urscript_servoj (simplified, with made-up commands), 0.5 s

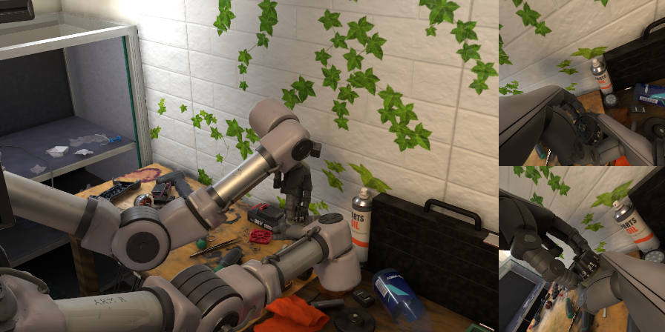R joints 53 -19 35 66 -66 7, 620 177 853, -47 87 -15, 88 44 -15, 3, tips 28 65 99, 26 108 122, 5 57 121, -11 54 122, -40 102 103. L joints 51 -19 68 -30 -100 40, 655 143 905, -13 -16 -98, -78 -59 20, 58, tips 15 -10 124, 24 -83 125, 5 -83 126, -11 -40 66, -27 -38 59. Torso joints 328. Base. Camera 97 -654 1462, 44 79 -43, 86 -50 -3
right: servoj([0.9236, -0.3231, 0.6131, 1.1442, -1.1529, 0.1204])
right: rq_move(248)
right: set_thumb([0.028, 0.065, 0.099])
right: set_index([0.026, 0.108, 0.122])
right: set_middle([0.005, 0.057, 0.121])
right: set_ring([-0.011, 0.054, 0.122])
right: set_little([-0.040, 0.102, 0.103])
left: servoj([0.8929, -0.3311, 1.1936, -0.5181, -1.7418, 0.7051])
left: rq_move(101)
left: set_thumb([0.015, -0.010, 0.124])
left: set_index([0.024, -0.083, 0.125])
left: set_middle([0.005, -0.083, 0.126])
left: set_ring([-0.011, -0.040, 0.066])
left: set_little([-0.027, -0.038, 0.059])
set_torso([0.328])
set_base([0.000, 0.000, 0.0000])

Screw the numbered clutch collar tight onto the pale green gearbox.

right: servoj([0.9209, -0.3240, 0.6201, 1.1382, -1.1538, 0.1237])
right: rq_move(255)
right: set_thumb([0.029, 0.084, 0.074])
right: set_middle([0.005, 0.050, 0.119])
right: set_little([-0.040, 0.102, 0.104])
left: servoj([1.1269, -0.3442, 0.6734, -0.6507, -1.9122, 1.4649])
left: rq_move(102)
left: set_middle([0.005, -0.084, 0.126])
set_base([0.000, 0.000, -0.0001])
